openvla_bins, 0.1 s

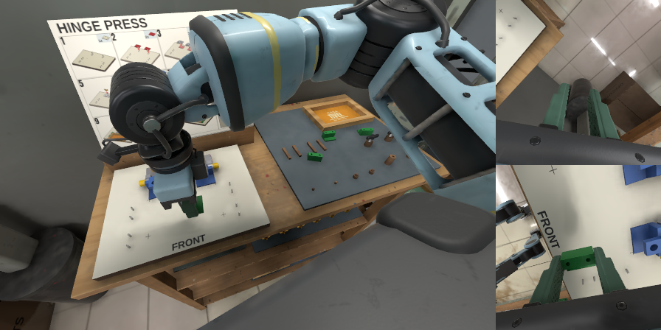R -111 70 363, 1 67 74, -25 -72 65, 39. L -397 95 155, 0 67 74, -63 57 -52, 25. Base. Head -26 48. Camera 423, 0 -67 -74

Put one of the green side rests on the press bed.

108 133 122 128 126 126 68 128 128 128 128 128 128 58 128 128 128 128 128
